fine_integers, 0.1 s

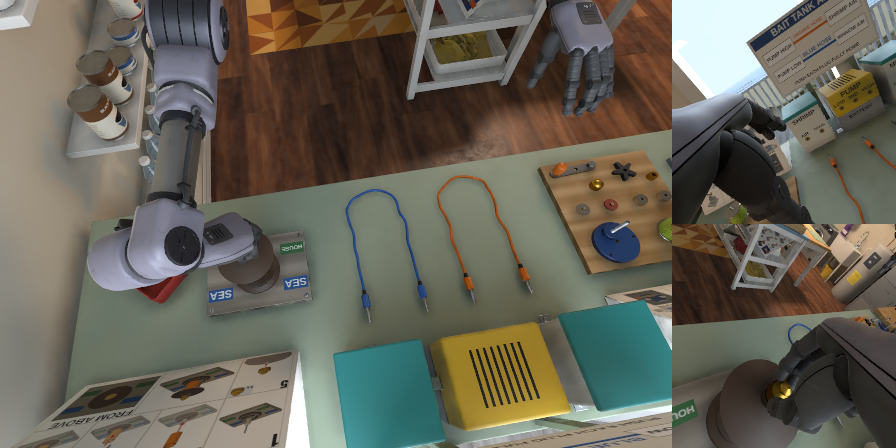R 519 -331 150, 0 0 -100, -55 83 0, 16, tips 15 33 124, 22 63 125, 5 64 125, -11 40 62, -27 38 56. L 395 265 267, 38 -9 -92, -92 -2 -38, 96, tips 15 12 123, 26 -105 124, 5 -106 125, -16 -106 122, -40 -102 103. Base. Camera 779 -176 740, -42 5 -91, 19 98 -4
51867,-33098,15018,9084,-30053,44,1594,1496,3262,12388,2194,6340,12452,500,6373,12500,-1139,4002,6164,-2711,3758,5561,39486,26459,26711,-20403,20445,-5077,9600,1502,1197,12309,2592,-10543,12444,500,-10619,12530,-1612,-10633,12168,-3972,-10203,10318,0,0,0

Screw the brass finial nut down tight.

51833,-33000,15113,6832,-30642,42,94,2296,8062,9288,1994,3940,11452,500,3773,11100,-1139,4002,5864,-2711,3758,5361,39458,26500,26687,-20397,20444,-5070,9600,1500,1196,12309,2592,-10542,12444,500,-10618,12530,-1612,-10633,12168,-3972,-10202,10319,-3,1,-1
